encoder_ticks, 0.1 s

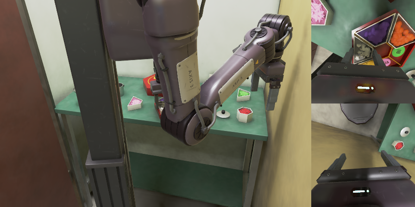R joints 5 -6 -37 108 -4 -115 41, 375 24 248, 0 0 -100, 0 100 0, 110. L joints 20 85 -106 114 -5 -28 14, 96 370 39, 0 0 -100, 98 18 0, 56. Torso joints 918. Base. Camera 37 -652 642, 2 87 -50, 100 -5 -5
2100,1985,1622,3278,2005,737,2516,110,2277,3016,843,3342,1992,1725,2209,56,918,0,0,2048

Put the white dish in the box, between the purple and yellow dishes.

2101,1984,1621,3278,2005,737,2517,110,2277,3013,843,3339,1991,1726,2210,72,918,0,0,2048
